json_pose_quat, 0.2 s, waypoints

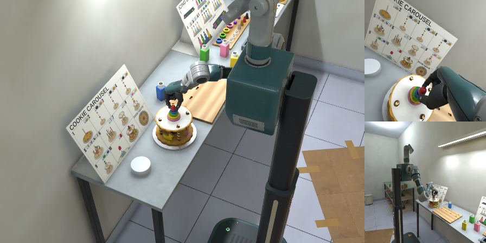R 421 -153 172, 1 13 -99, 100 -5 0, 7, tips 17 30 124, 16 61 125, 7 45 63, -10 43 56, -22 42 51. Base. Camera -202 1114 1530, 29 -63 -72, -92 -40 -2
{"arm": {"position": [0.421, -0.153, 0.172], "rotation": [0.045, -0.724, -0.687, -0.048], "gripper": 0.007, "thumb": [0.017, 0.030, 0.124], "index": [0.016, 0.061, 0.125], "middle": [0.007, 0.045, 0.063], "ring": [-0.010, 0.043, 0.056], "little": [-0.022, 0.042, 0.051]}, "base": [0.000, 0.000, 0.000]}

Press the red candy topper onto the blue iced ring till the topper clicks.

{"arm": {"position": [0.420, -0.153, 0.168], "rotation": [0.045, -0.724, -0.687, -0.047], "gripper": 0.000, "thumb": [0.017, 0.047, 0.119], "index": [0.019, 0.043, 0.119], "ring": [-0.011, 0.043, 0.056]}}
